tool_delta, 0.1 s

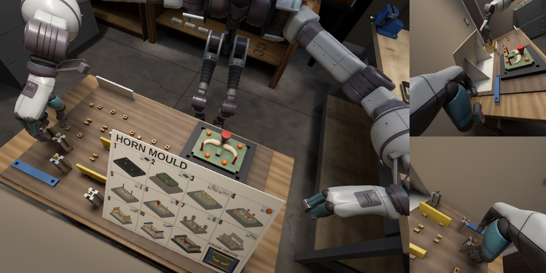R -390 565 366, -3 100 -5, -40 -6 -91, 23, tips 22 28 153, 22 89 155, 9 54 92. L 371 538 147, -14 99 0, 99 13 10, 8, tips 24 -38 133, 26 -79 135, 9 -54 93. Base. Camera 1494, 11 82 56, 99 -13 0

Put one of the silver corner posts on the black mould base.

R500498527t500500500i500500500m500500500 L500500500t500501500i500500500m500500500 B500500500
